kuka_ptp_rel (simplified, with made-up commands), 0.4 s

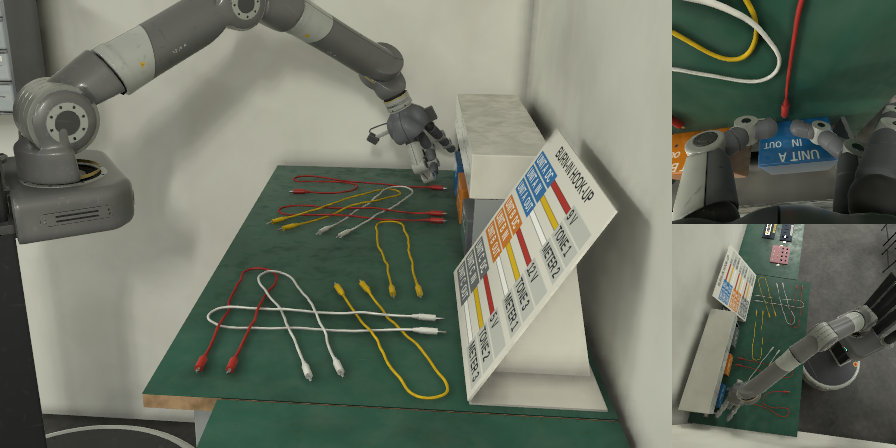R joints -8 57 2 62 -42 50 -34, 870 36 36, 39 -25 -89, 67 74 9, 15, tips 0 -20 158, 30 125 157, 0 18 160, -30 125 157. Torso joints 677. Base. Camera -120 -1391 560, 43 83 -35, 89 -46 0

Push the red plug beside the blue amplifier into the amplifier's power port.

PTP_REL {A1 -0.46, A2 0.51, A3 -0.27, A4 -0.15, A5 -0.04, A6 -0.16, A7 0.77}
GRIP(15.3)
